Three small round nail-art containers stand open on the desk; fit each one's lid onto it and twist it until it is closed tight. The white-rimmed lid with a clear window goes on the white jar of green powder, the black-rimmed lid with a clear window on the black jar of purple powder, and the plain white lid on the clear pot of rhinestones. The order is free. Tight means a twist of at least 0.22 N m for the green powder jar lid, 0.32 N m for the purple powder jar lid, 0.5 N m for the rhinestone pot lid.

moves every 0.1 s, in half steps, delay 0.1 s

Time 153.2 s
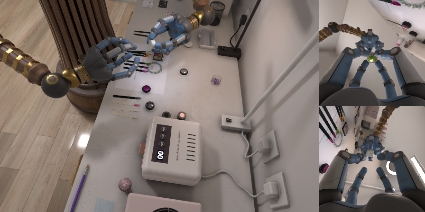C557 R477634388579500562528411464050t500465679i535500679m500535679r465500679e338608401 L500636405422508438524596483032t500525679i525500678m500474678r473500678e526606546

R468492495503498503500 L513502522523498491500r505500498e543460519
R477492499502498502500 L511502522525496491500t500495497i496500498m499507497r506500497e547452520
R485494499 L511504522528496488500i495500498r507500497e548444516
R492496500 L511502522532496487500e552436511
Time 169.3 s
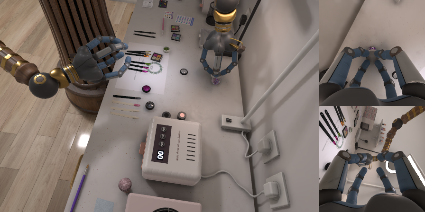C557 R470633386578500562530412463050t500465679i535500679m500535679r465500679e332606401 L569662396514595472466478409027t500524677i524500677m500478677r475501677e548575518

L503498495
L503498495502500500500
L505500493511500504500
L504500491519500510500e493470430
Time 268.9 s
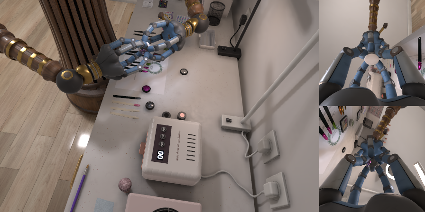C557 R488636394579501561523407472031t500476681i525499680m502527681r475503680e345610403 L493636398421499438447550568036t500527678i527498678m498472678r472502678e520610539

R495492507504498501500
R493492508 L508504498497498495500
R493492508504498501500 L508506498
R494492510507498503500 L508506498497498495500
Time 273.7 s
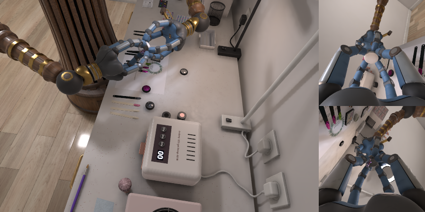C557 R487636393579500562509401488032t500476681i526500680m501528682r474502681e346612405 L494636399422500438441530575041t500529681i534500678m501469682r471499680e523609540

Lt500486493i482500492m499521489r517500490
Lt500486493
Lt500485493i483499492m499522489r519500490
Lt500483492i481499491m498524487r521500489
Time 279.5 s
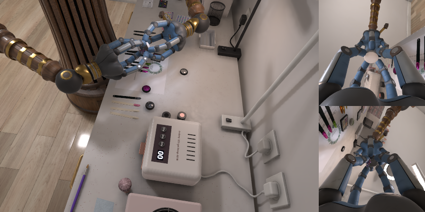C557 R487636394579500561520405475032t500475681i526497681m503527681r475503680e344611403 L494636398421500438445547570040t500531681i532496678m497471680r474505677e521610539

Lt500486499m503510498
Lm503510498
Lm502511496
Li484504493
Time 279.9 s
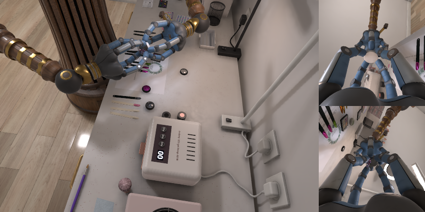C557 R487636394579500561520405475032t500476681i526498681m503527681r474504680e344611403 L494637398421500438445547570038t500528684i532496678m498471682r474505677e521610539

hold
hold
hold
hold
R502498508t500522489i472502485m497470484r528496485 L502500500t500494498i492502497m501506498r505498498
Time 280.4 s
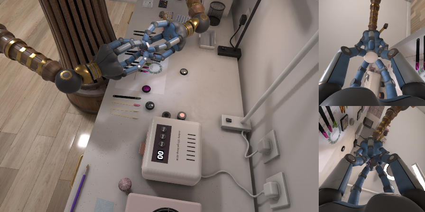C557 R487636394579500561520405475032t500476681i526498681m503527681r475504680e344611403 L494637398421500438445547570038t500528684i532496678m498471682r474505677e521610539

R501498506i473502485 L503498503t500499500i499500500m500501500r501500500
R501500506t500521489r527496485 L501496504t500501500i501500500m500499500r499500500
R501500504m497471484 L501496504t500502500i502500500m500498500r499500500
R500502502 L501496504t500502499i502501499m501498499r498499499
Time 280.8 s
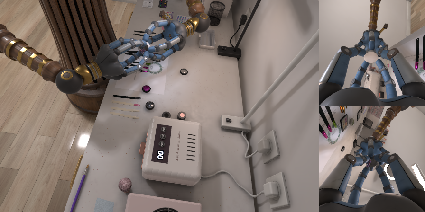C557 R487636394579500561520405475032t500476681i526498681m503527681r475503680e345611403 L495636399421500438445547570040t500530685i533495679m497470683r473505678e521610540

L501496504495500497500t500502499i503501499m501497499r498499499
L498498502478500482500t500507497i508502500m501494498r491497499
R498498500 L498498502456500465500t500509496i513503501m502492498r484495500e484510493
Ri474502486m497471485r526497486 L498498502436500450500t500506497i510503501m502494498r486496501
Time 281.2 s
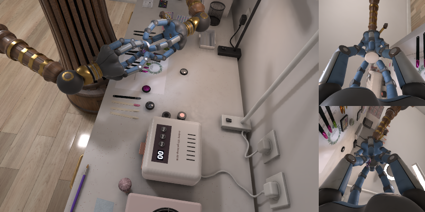C557 R488637394579500562520405474032t500476681i526498681m503527681r474503681e345611403 L495636399422500438448555566047t500533683i537496678m498467681r469504678e520611540

L498498502426500442500t500501497i504502500m501498498r494498501e474518491
L498498500421500439500t500498499i499501500r502499501
L500498502421500439500t500498499i497501500r505500500e477514489
L498500502433500445500i496501500r505500500
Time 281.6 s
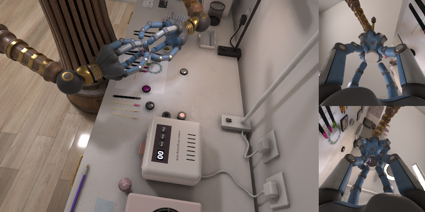C557 R488636394579500562520405474032t500476681i526499681m503527682r474503681e345611403 L495636399422500438481595524056t500538679i546499679m500463679r457500679e514615539

L498498500446500456500i496501500r505500500
L494498499468500476500i495500500r503500500
L491498498i495500500e503500495
L493498497i496500500
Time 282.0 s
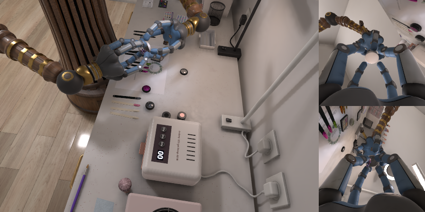C557 R488636394579500562520405474032t500476681i526499681m503527682r474503681e345611403 L495636399421500438513598484055t500537679i541500679m500463679r463500679e510617537

hold
hold
hold
Lt500494500i495500500m500505500r505500500
Lt500489500i489500500m500511500r511500500
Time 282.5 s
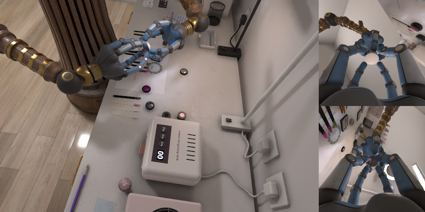C557 R488636394579500562520405474032t500476681i526499681m503527682r474503681e345611403 L494636399422500438513598484054t500537679i537500679m500463679r463500679e511617538

Lt500488500i488500500m500512500r512500500
Lt500488500i488500500m500512500r512500500
Lt500496497i495500497m500506497r505500497
Lt500490494i486500492m500515492r514500492
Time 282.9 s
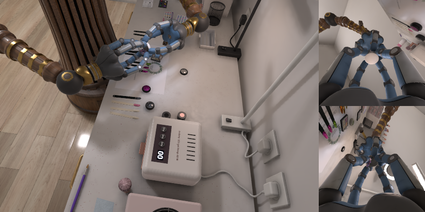C557 R487636393579500562520405474032t500476681i526499681m502527682r474503681e345611403 L494636399422500438513598484040t500529682i530500681m500469681r470500681e511617538

Lt500484490i478500486m500523486r522500486
Lt500483491i476500487m499524487r524500487
Li477500488
Li478500488r523500488
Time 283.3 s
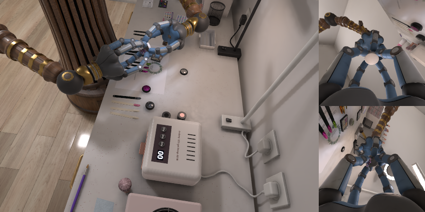C557 R488636394579500562520406474032t500476681i526500681m501527682r474502681e345611403 L494636399422500438513598484038t500528679i529500679m500471679r471500679e511617538

hold
hold
hold
hold
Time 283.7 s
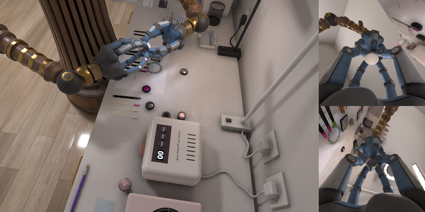C557 R488636394579500562520406474032t500476681i526500681m501527682r474502681e345611403 L494636399422500438513598483038t500528679i529500679m500471679r471500679e510617538

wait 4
R498498502503500503500 L498496502495500495500
R498498502510500508500 L498496502490500490500
R498500502515500511500 L498498502485500489500
R498500502515500513500 L500498502483500487500t500489494i486503493m500515492r516498492
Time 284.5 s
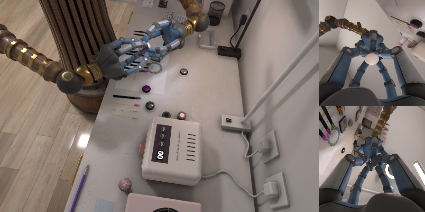C557 R488636394579500562524408469032t500476681i526499681m502527682r474503681e345611403 L494636399422500438517596478038t500528679i528498678m498471679r471502679e510617538

R498500500516500515500e501488485 L500498502483500487500t500487493i484504492m502517491r518497491
R498500500515500513500 L500498502485500487500t500485493i482505491m504520490r521495489
R498500502512500510500 L500498502488500490500t500484492i480506490m505522489r524494487
R498498502508500507500 L502498502490500494500i481507490m506521489r524493487
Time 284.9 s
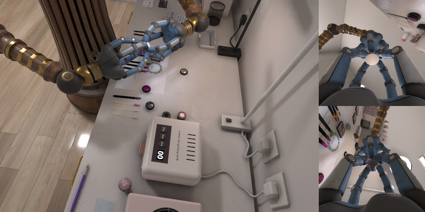C557 R488637394579500561532414459032t500476681i527496681m507527681r476506680e345609402 L494636399421500438525591468037t500528679i527497678m495471678r471504679e508618537

Li481508490m507521489
Li481509490r524492487
R497498503502498502500
Li481510490m508522489r524491487
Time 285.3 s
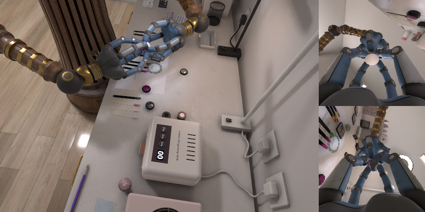C557 R488637394579500561533415458032t500476681i527495681m508527681r477507680e345609401 L494636399421499438526590466037t500528679i527497678m496471678r471503679e508618537

hold
hold
hold
Lt499484492i481511490m509522489r524490487
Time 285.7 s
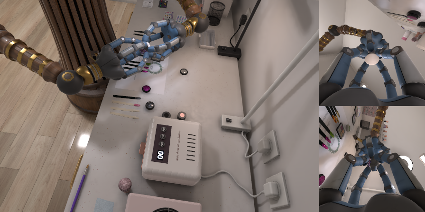C557 R488637394579500562533415458032t500476681i527495681m509527681r477507680e345609401 L494636399421499438526590466037t500528679i528498678m496471678r471503678e508618537

hold
hold
hold
hold
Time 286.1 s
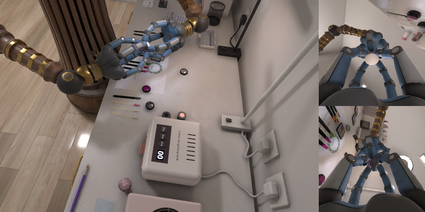C557 R488637394579500562533415458031t500476681i528495681m509527681r477507680e345609401 L494636399421499438526590466037t500528679i528499678m498471678r471502678e508618537

Lt499484492i480511490
hold
Lt499484492i480512490m508522489r523490488
R498496502505500503500 L502498502497498495500
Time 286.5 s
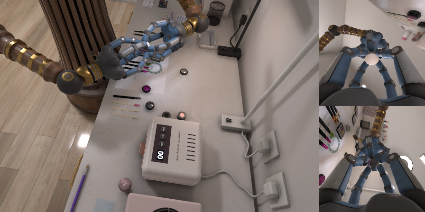C557 R488637394579500562533415458031t500476681i528495681m509527681r477508680e345609401 L494636399421499439526590466037t500528679i528499678m498471678r471501678e508618537

R498496502508500507500 L502498502492498491500
R498498502512500510500 L502498502488498490500
R498498502514500509500 L502500502487500488500
R498498500512500510500e499492488 L500500502487500488500
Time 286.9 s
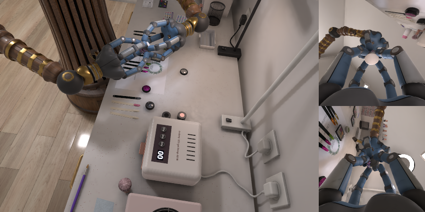C557 R488637394579500562536419454031t500476681i526492680m512527681r477511679e345609401 L494636398421500438530588462037t500528679i529501678m500471678r472500678e508618537

R498496500510500508500 L500498502490498492500e504498499
R497496503508500507500 L501498504492498493500
hold
R498498502505502503500
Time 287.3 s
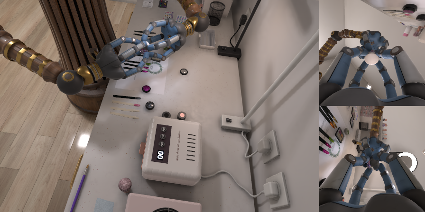C557 R488637394578501562540422451030t500476681i526491680m514526680r478512679e345608399 L494636399421500438533584458037t500528678i529499678m499471679r472500678e508618537

Lt499484491i479513488m507522488
hold
hold
hold
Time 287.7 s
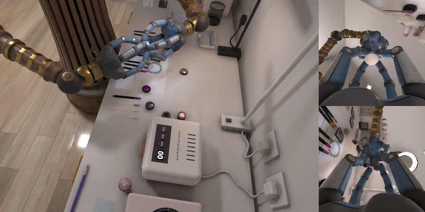C557 R488637394579500562539423450030t500476680i526491680m514526680r478512679e344608400 L494636399421500438533585458037t500528678i529499678m499471678r472500678e508618537

hold
hold
L500500502t499484492i479513489r522491487
R498496500502500500500 L500500502498498498500
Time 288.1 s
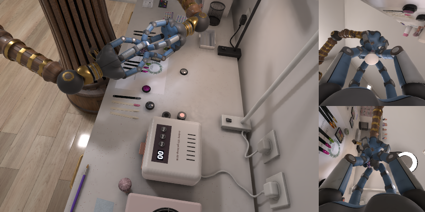C557 R488637394579500562539423450030t500476681i526491680m514526680r478512679e344608400 L494636399421500438533585458037t500528678i529499678m499471678r472500678e508618537

R498496500500500498500 L500500502500498500500
R498496500498500498500 L500500502502500502500
R496496501498502498500 L500500502502500502500
hold
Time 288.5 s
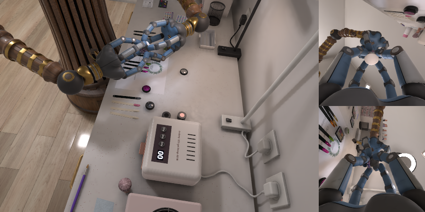C557 R488637394578500562538420453030t500476681i526491680m513526680r478512679e345608400 L494636399421500439531587460037t500528678i529500678m500471679r472499678e508618537

R498498500502500500500
R498498500
hold
hold
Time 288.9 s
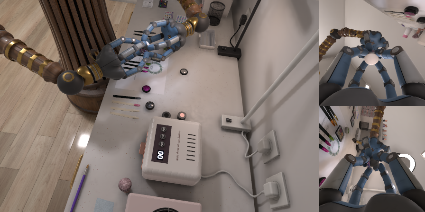C557 R488637394578500562537419454030t500476681i526491680m513526680r478512679e345608400 L494636398421500438531587461037t500528678i529500678m501471679r472499678e508618537

Lt499485492m505523488r522494488
hold
R498498500500502500500t500518491i476509488m487475487r521488489 L501498504500498500500t499487494i481510491m505520490r519494490
R498498500495502497500i477509489m487476488r519488490 L501500504505498503500t499488494i483509492m505518491r517494491
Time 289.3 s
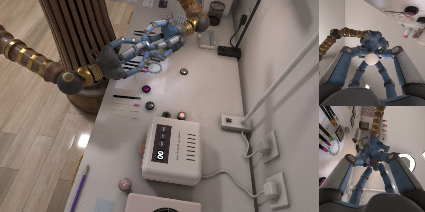C557 R488637394578500562537419454030t500476681i526491680m513526680r478512679e345608400 L494636398421500438530587461037t500528678i529500678m501471679r472499678e508618537

R498498500493502495500t500517492i478509490m487477489r518488491 L500500502508500507500t499489495i485508493m504517492r516494492
R498498500490500492500t500516492i479509490m488478489r518489491 L500498502510500508500t499489495i485506493m503516492r514495493
R498498500490500490500i480508490 L498498502510498508500t499490495i486505493m502515492
R498498500490502492500t500516492m490479489r519490490 L499498504510498508500t499490495m501514493r513496494
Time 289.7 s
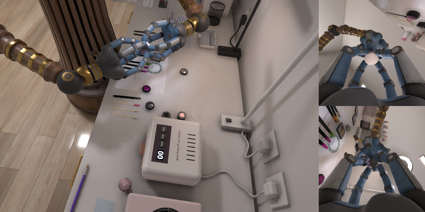C557 R488636394578500562532414460031t500476681i525493680m510527681r476509680e345609401 L494636398421500438525591468038t500528679i530503679m503471679r472498678e509618537

R498498500493502495500i481507491m491479490e502498498 L499498504508500507500i486502493r512497494
Li486501494m499514494r512498495
Ri482506491r520492490
Lt500491496i486501494m499513494r511499495
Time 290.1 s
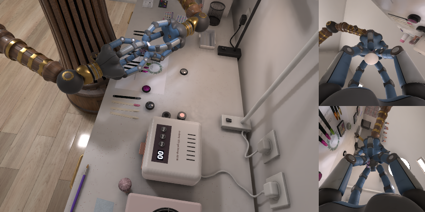C557 R488636394579500562529412464032t500476681i525495680m506527681r474508681e345609402 L494636398422500438522593472039t500528678i530503679m503470679r472498678e509618537

Li486501494r511500495
hold
Li486500494m499513494
hold
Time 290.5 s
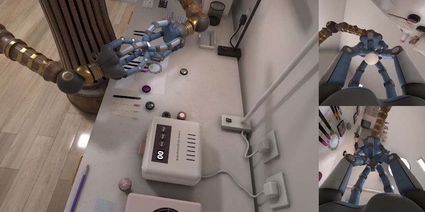C557 R488636394579500562529412463032t500476681i525495680m506527682r474507681e345609402 L494636398422500438522593472039t500529679i530502679m502470679r472499678e509618537

hold
hold
hold
Li487500494m499513494r512500495
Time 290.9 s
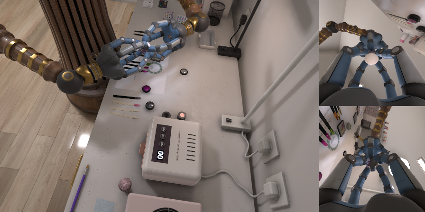C557 R488636394579500562529412463032t500476681i524495680m505527682r473507681e345609402 L494636398422500438522593472039t500529679i530502679m501470679r472499678e509618537

Rt500515493i483504492m496479490r520496491
Rt500509495i489504494m496485492r514496493
Rt500497497i503504497m496499496r500496496
Rt500487498i513504499m496509497r490496497
